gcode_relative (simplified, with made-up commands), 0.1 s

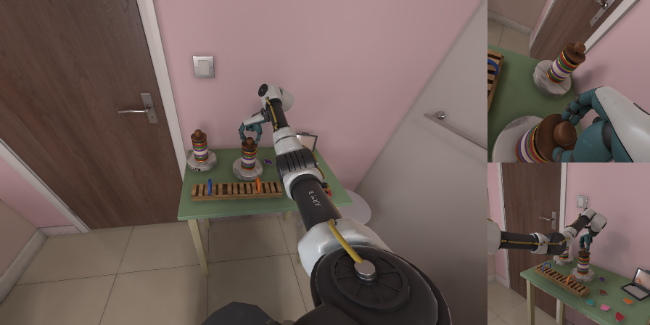R 574 -552 189, 0 0 -100, 89 45 0, 40, tips 15 19 124, 24 74 125, 6 74 125, -10 40 66, -21 39 59. Head -41 38. Camera 91 -63 650, 55 -52 -66, -66 -75 4

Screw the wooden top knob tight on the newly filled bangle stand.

G91 G1 X0.4 Y-0.4 Z-0.2 A0.1 B0.0 C-0.9 S18.2
M100 (thumb) 0.0 2.0 0.0
M100 (index) 0.0 -3.0 0.0
M100 (middle) 0.0 -2.0 0.0
